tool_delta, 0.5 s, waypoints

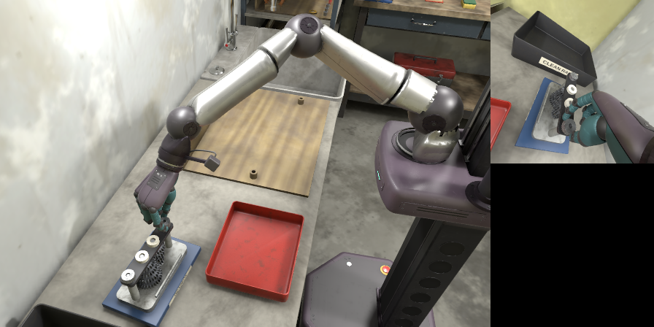R -180 707 562, 0 100 0, -59 0 -81, 3, tips 0 33 125, 29 58 125, 7 45 70, -10 41 62, -22 41 56. Base. Camera 1697, 1 68 73, 100 -1 0

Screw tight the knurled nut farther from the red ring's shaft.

R500500500500500500497t513507498i491493496m500500500r500500500l500500500 B500500500
